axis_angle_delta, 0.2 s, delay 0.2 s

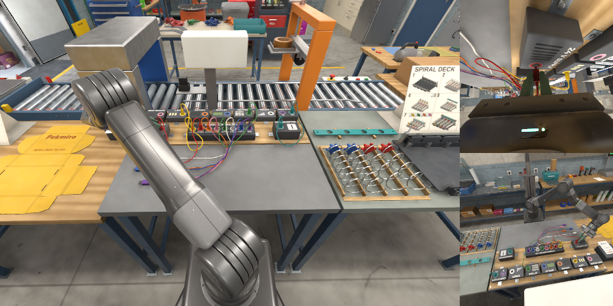R 611 321 933, 26 -68 -68, 93 36 0, 13. Base. Head 0 45. Camera -89 2 1452, 71 0 -71, 0 -100 0

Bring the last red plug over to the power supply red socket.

position: -0.2 0.0 -2.0; rotation: 0.99 0.15 0.03 0.6; gripper: 0.0
base: 0.0 0.0 0.0
